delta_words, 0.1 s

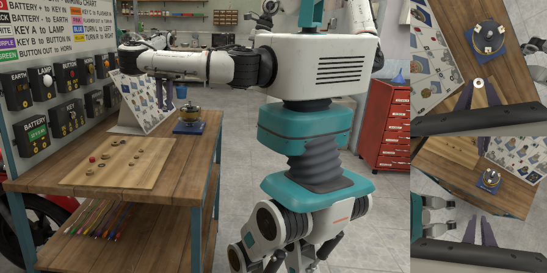R 185 175 1247, -29 96 -5, -19 0 98, 14. L -161 312 1158, -1 100 0, 90 0 -43, 31. Base. Camera 1264, 0 36 93, 100 -1 0

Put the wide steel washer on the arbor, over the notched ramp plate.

R right 0 tipaway 0 L right 36 up 15 away 36 tipaway 0 close 4 B500500500
